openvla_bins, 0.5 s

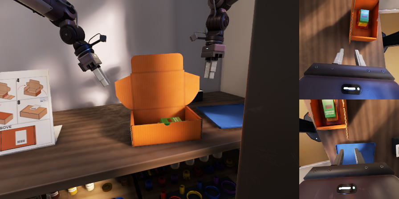R 248 -102 685, -9 97 22, -10 -23 97, 35. L -175 -67 648, 51 82 25, 10 23 -97, 35. Base. Camera 293, -5 -97 -26

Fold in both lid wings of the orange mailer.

93 138 125 128 128 128 80 159 133 132 128 128 128 80 128 128 128
